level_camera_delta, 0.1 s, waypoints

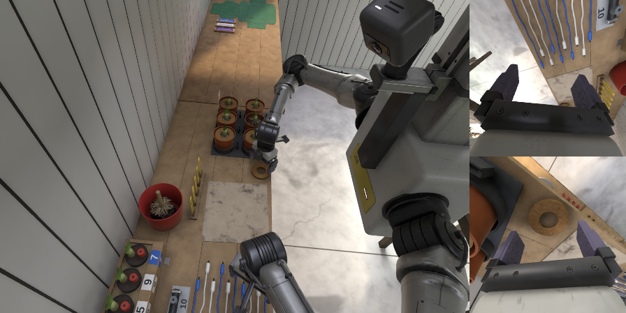R 167 896 732, 0 100 0, 65 0 -76, 94. L 86 707 204, 0 100 0, -82 0 57, 94. Base. Camera 956, 4 76 65, 100 -6 0

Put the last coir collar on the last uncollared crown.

R500515500500500500500 L500500500500501500500 B500500500
